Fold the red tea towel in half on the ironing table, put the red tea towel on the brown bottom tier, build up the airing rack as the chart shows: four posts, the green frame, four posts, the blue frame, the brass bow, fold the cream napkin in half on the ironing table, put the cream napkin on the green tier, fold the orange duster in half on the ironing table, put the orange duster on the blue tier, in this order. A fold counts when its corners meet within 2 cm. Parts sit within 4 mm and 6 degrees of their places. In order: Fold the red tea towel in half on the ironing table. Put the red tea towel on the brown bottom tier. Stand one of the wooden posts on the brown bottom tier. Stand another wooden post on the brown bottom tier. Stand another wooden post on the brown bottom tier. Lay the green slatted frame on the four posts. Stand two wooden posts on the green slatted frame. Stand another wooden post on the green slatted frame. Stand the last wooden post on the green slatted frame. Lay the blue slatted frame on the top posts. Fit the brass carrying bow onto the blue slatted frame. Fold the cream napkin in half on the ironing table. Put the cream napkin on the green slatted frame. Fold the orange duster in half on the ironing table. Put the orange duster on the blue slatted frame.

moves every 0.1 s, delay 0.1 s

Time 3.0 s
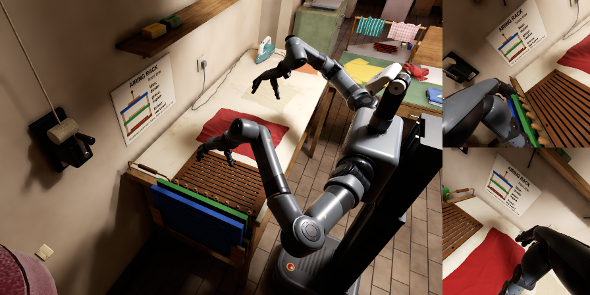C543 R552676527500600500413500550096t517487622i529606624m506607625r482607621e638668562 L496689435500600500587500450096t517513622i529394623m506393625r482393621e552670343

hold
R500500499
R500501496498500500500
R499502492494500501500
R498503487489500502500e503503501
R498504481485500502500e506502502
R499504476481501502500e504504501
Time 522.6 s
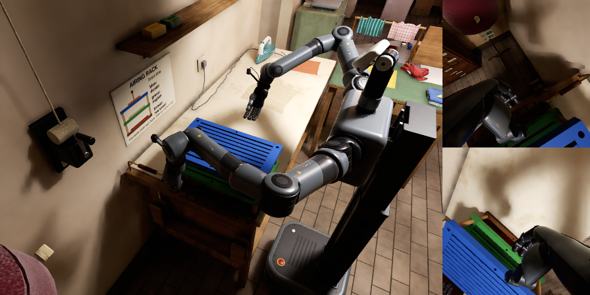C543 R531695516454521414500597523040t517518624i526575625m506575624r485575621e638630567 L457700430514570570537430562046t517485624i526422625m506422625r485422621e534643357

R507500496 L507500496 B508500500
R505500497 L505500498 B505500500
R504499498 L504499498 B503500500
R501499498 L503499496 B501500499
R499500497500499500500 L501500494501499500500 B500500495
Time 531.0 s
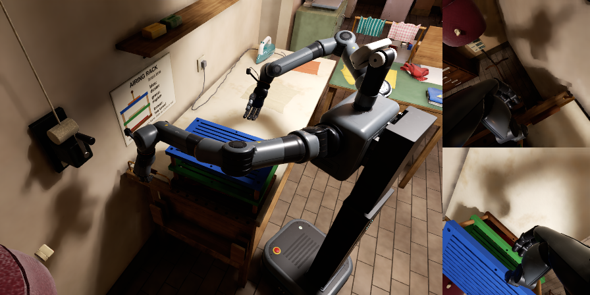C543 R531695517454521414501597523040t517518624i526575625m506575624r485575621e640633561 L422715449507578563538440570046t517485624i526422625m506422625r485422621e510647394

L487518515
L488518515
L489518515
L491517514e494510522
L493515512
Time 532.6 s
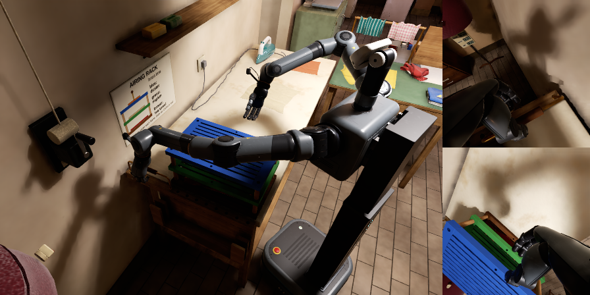C543 R531695517454521414501597523040t517518624i526575625m506575624r485575621e640633561 L414732463506578563538440570046t517485624i526422625m506422625r485422621e503660415

L501510507
L500509507
L500508506
L500506505
L501504503
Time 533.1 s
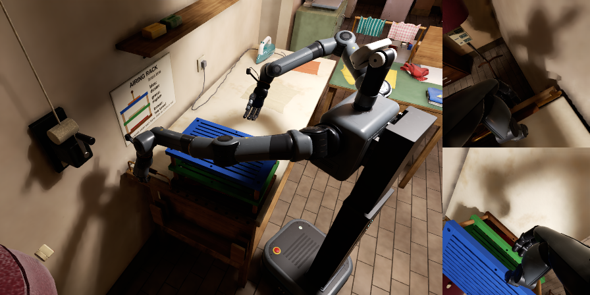C543 R531695517454521414501597523040t517518624i526575625m506575624r485575621e640633561 L414737467507578563538440570046t517485624i526422625m506422625r485422621e503664419

L501502502
hold
hold
Lt500494500i499505500m500506499r500505500
hold
Lt500494500i499506500m500506500r500505500
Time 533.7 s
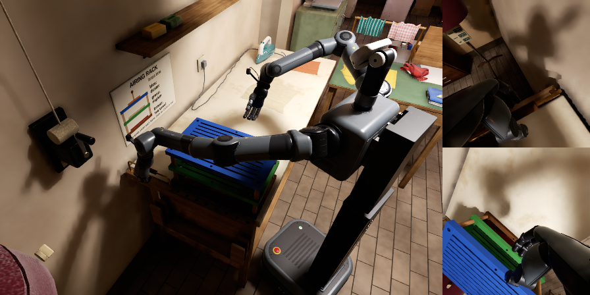C543 R531695517454521414501597523040t517518624i526575625m506575624r485575621e640633561 L414738468506578563538440570041t517482624i526425625m506425625r485425621e503664419

Lt500496500i499506500m500505500r500505500
Lt500496500i499506500m500505500r500505500
Lt500496500i499506500m500505500r500505500
Lt500496500i499506500m500505500r500505500
Lt500496500i499506500m500505500r500505500
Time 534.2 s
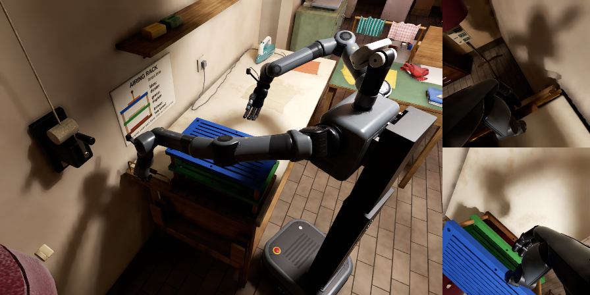C543 R531695517454521414501597523040t517518624i526575625m506575624r485575621e640633561 L414738468506578563538440570027t517476624i525433625m506432625r485431621e503664419

Lt500496500i499506500m500505500r500505500
Lt500496500i499506500m500505500r500505500
Lt500498500i500502499m500505500r500505500
Lt500500499i500501499m500505500r500505500
Lt500497499i500504499m500501500r501506500
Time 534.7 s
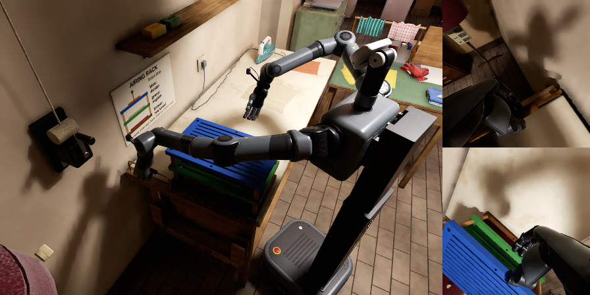C543 R531695517454521414501597523040t517518624i526575625m506575624r485575621e640633561 L414738468506578563538440570017t517473624i525439625m506440625r486440621e503664419

Lt501486497i499509498m500502499r501506500
Lt502475493i499514496m500504497r500503499
Lt504468488i499517493m500507496r500505498
Lr501507497
Li499518493m500508497r500506497
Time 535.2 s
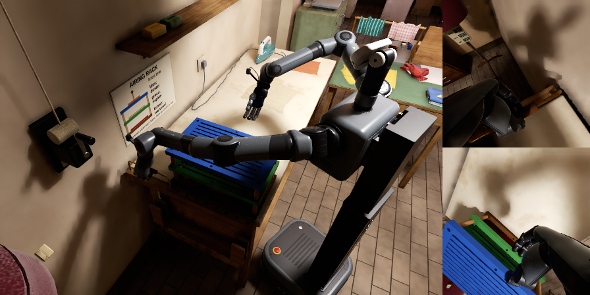C543 R531695517454521414501597523040t517518624i526575625m506575624r485575621e640633561 L414738468506577563538440570014t517471624i525441625m506441624r486442622e503664419

Lt504470489
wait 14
L500499500
L500497500
L500496500
L500495500
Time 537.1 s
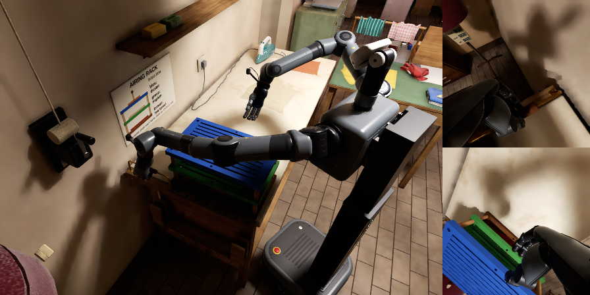C543 R531695517454521414501597523040t517518624i526575625m506575624r485575621e640633561 L414738468506577563538440570014t516471624i525441625m506441625r486442621e503664419

L501495500
L501494500
L501494500
L501494499
L501493499
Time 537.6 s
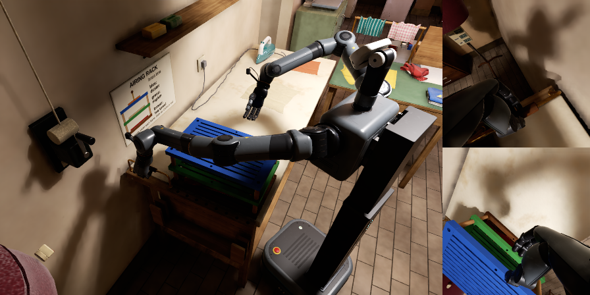C543 R531695517454521414501597523040t517518624i526575625m506575624r485575621e640633561 L414735468506578563538440570014t517471624i525441625m506441625r486442621e503663419

L500493499
L500493500
L501493500
L501493500
L500494500
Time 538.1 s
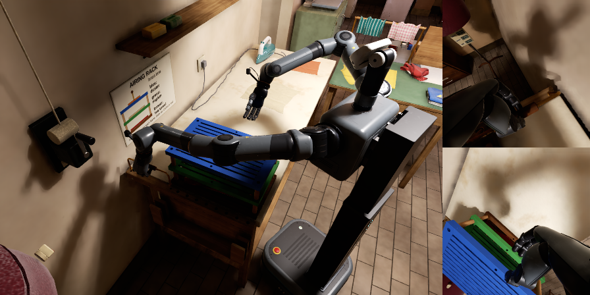C543 R531695517454521414501597523040t517518624i526575625m506575624r485575621e640633561 L414732468506578563538440570014t517471624i525441625m506441625r486442621e503661417

L500493500
L500493500
L500494500
L501494499
L501494499
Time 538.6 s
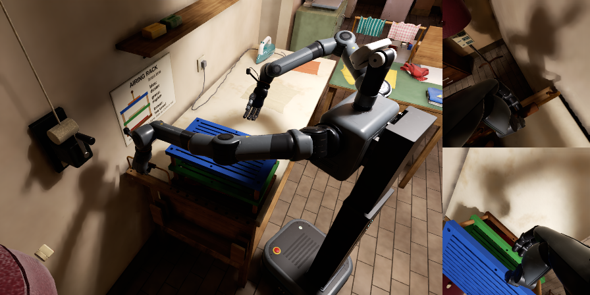C543 R531695517454521414501597523040t517518624i526575625m506575624r485575621e640633561 L414729468506578563538440570014t517471624i525441625m506441625r486442621e503660417

L500496500
L501498501
hold
hold
hold
L499493498
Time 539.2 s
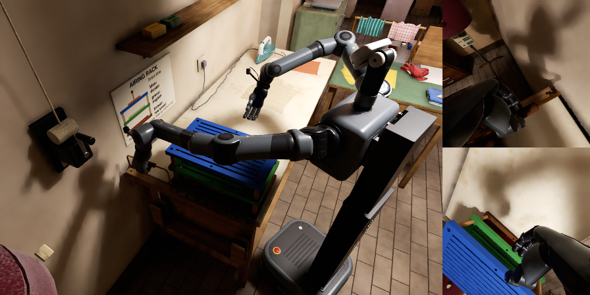C543 R531695517454521414501597523040t517518624i526575625m506575624r485575621e640633561 L414728468506578563538440570014t517471624i525441625m506441625r486442621e503659416

L498486496
L498478495
L499474494
L498472494
L498472495
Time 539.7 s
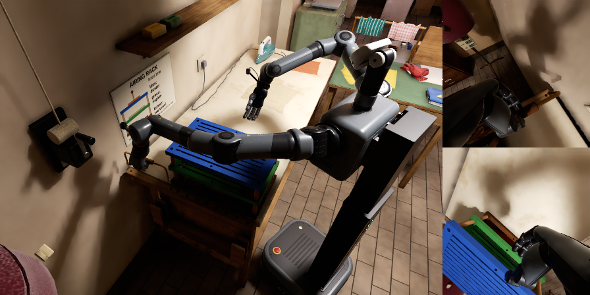C543 R531695517454521414501597523040t517518624i526575625m506575624r485575621e640633561 L413720466506578563538440570014t517471624i525441625m506441625r486442621e503656415

L499472496e502487498
L500472496e501486499
L501472497
L501472498
L501471499
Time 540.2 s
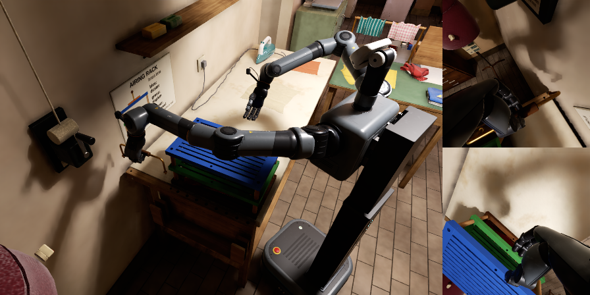C543 R531696517454521414501597523040t517518624i526575625m506575624r485575621e639633561 L413703463506578563538440570014t517471624i525441625m506441625r486442621e504649414

L502472499
L502472499500501500500
L503471499
L504472498
L504472498500501500500
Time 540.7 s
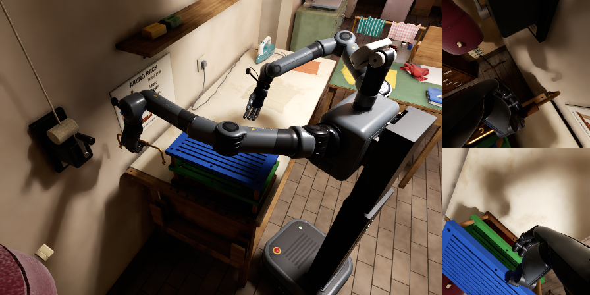C543 R531695517454521414501597523040t517518624i526575625m506575624r485575621e639633561 L413689463507578563538440570014t517471624i525441625m506441625r486442621e505645414

L504472497
L505473497501501500500
L508477497501504500500
L510482497500507499500
L514486498500509499500
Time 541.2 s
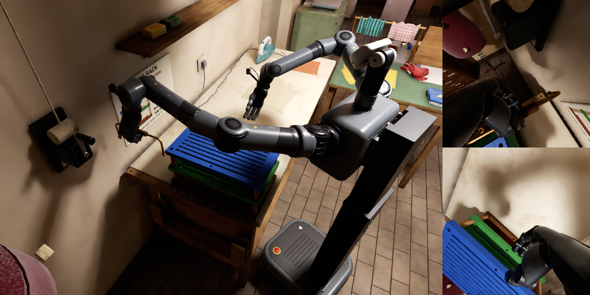C543 R531695517454521414501597523040t517518624i526575625m506575624r485575621e640633561 L416675461509577563541440569014t517471624i525441625m506441625r486442621e506641413

L518489499501511500500
L522491500501512500500
L525491501501511500500
L526492502500510499500e509493480
L526493502500510499500e510493481
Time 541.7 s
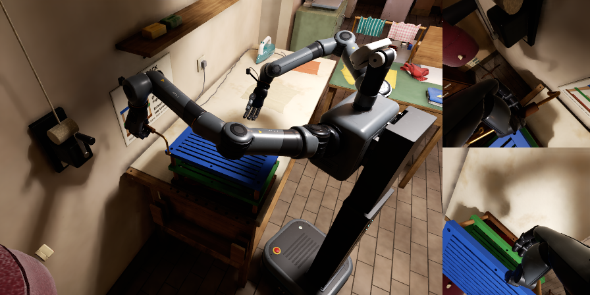C543 R531695517454521414501597523040t517518624i526575625m506575624r485575621e639633561 L428669461522577560554439558014t517471624i525441625m506441625r486442621e510638400

L527494503501510500500
L527495503501509499500
L526496503500510499500
L526496503500510499500
L526497503501511499500
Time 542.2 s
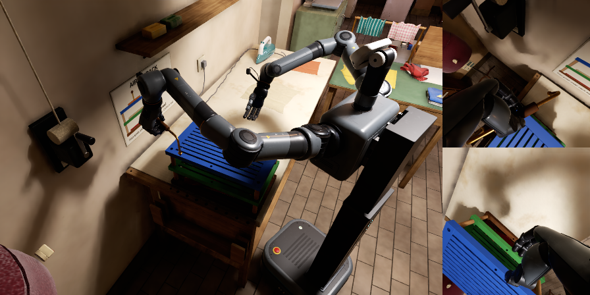C543 R531695517454521414501597523040t517518624i526575625m506575624r485575621e639633561 L443666462533577555564439547014t517471624i525441625m506441625r486442621e515636391

L524498503501511500500
L523498503500511500500
L522499503500512499500
L520499504501512499500
L519499504501512499500
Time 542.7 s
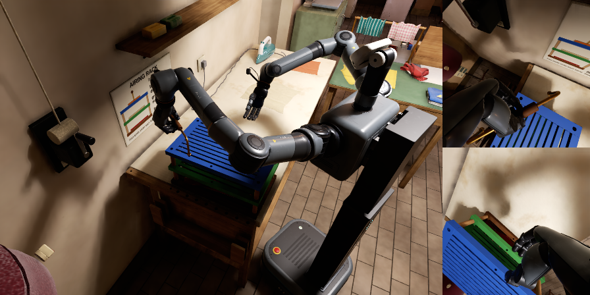C543 R531695517454521414501597523040t517518624i526575625m506575624r485575621e639633561 L455666463543576548571438533014t517471624i525441625m506441625r486442621e518635386

L519500504500511500500
L519500504500511500500
L519499504501512499500
L519499504501512499500
L518500504500511500500
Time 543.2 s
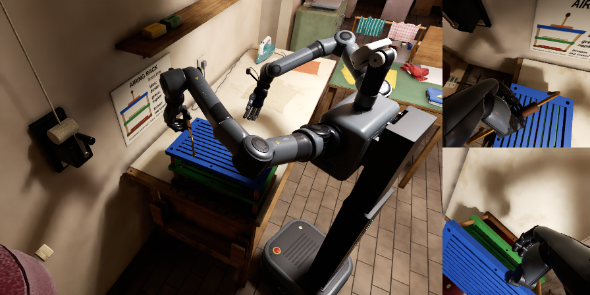C543 R531695517454521414501597523040t517518624i526575625m506575624r485575621e639633561 L467666465555575537577437514014t517471624i525441625m506441625r486442621e520634383

L517500504500511500500
L518500505501512499500
L518500504501512499500
L519500504500511500500
L518499503500511500500
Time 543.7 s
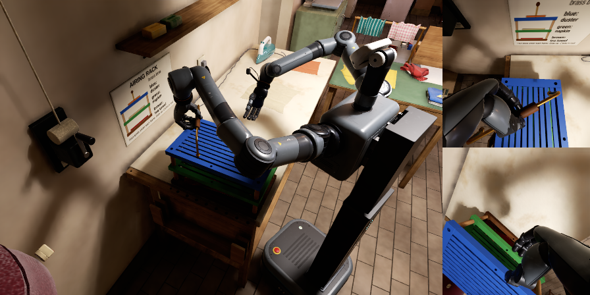C543 R531695517454521414501597523040t517518624i526575625m506575624r485575621e639633561 L477666467561575526578437498014t517471624i525441625m506441625r486442621e521634382

L519499503501511499500
L520500503501512499500
L520501503500512500500
L520501502500511500500
L521501501501511500500
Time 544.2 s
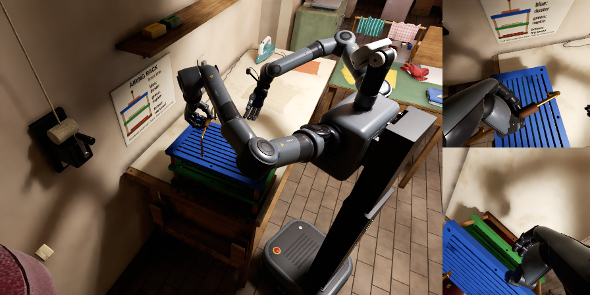C543 R531695517454521414501597523040t517518624i526575625m506575624r485575621e639633561 L487667468566574513575437481014t517471624i525441625m506441625r486442621e523633380

L523502500501511500500
L525505499500510499500
L524509499500509499500
L517512499500508500500
L510514499500507500500
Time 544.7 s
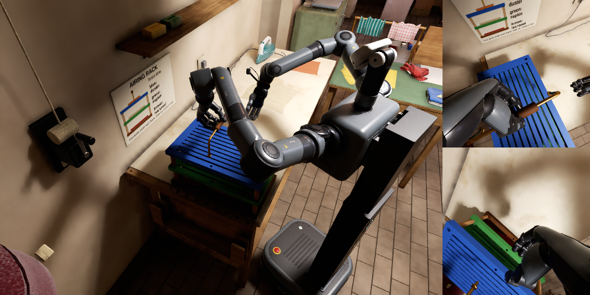C543 R531695517454521414501597523040t517518624i526575625m506575624r485575621e639633561 L500670467567574500570437466014t517471624i525441625m506441625r486442621e525633377

L505513500
L502510500
L500505500
hold
hold
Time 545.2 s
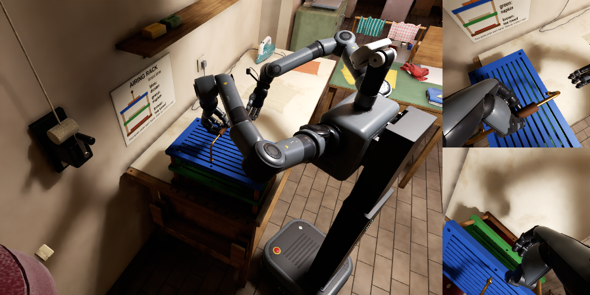C543 R531695517454521414501597523040t517518624i526575625m506575624r485575621e639633561 L503676466567574496567437462014t517471624i525441625m506441625r486442621e526633376

hold
L500501500
L500502500501500500500m500508496r500505498
L500504499
L500505499501501500500
L500505500
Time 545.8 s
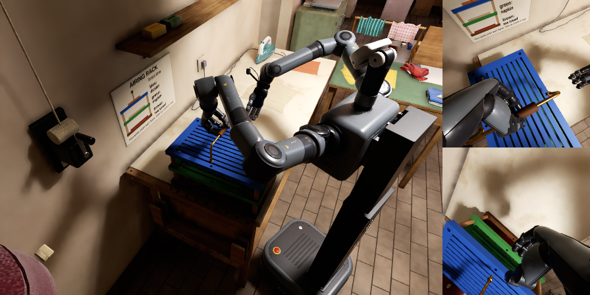C543 R531695517454521414501597523040t517518624i526575625m506575624r485575621e639633561 L503677466567574496567437461014t517471624i525441625m506441624r486442621e527633376

L500505500
L500505500
L500505500
L500503500
L500502500
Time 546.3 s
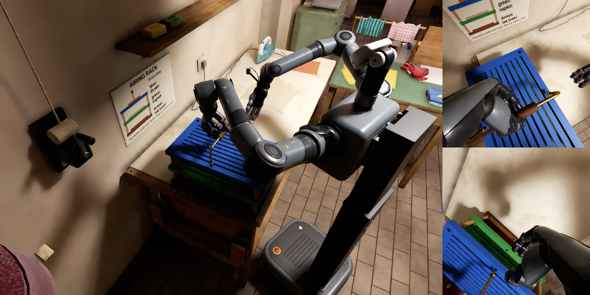C543 R531695517454521414501597523040t517518624i526575625m506575624r485575621e639633561 L503680466567574496567437460014t517471624i525441625m506441624r486442621e527633376

hold
hold
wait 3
L501500501
hold
L500500500
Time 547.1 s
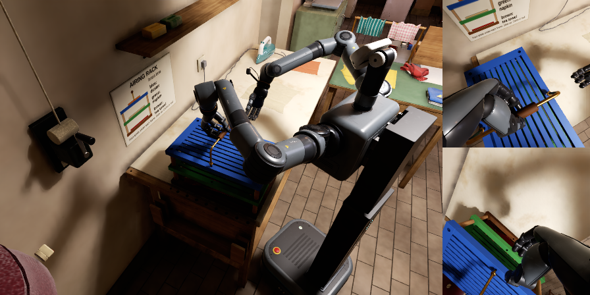C543 R531695517454521414501597523040t517518624i526575625m506575624r485575621e639633561 L503681467567574496567437460014t517471624i525441625m506441624r486442621e527633376

L500501500
hold
L501501500
L500501500
L500501499
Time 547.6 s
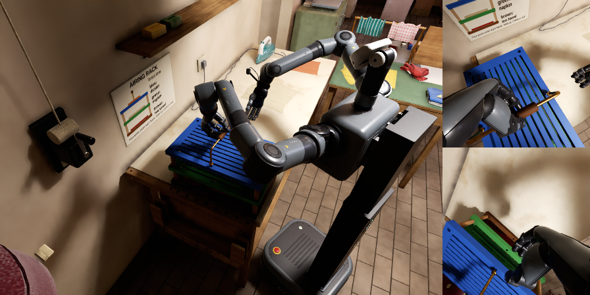C543 R531695517454521414501597523040t517518624i526575625m506575624r485575621e639633561 L503682467567574496567437460014t517471624i525441625m506441624r486442621e527633376

L500501500
L501501500
hold
L500501500
hold
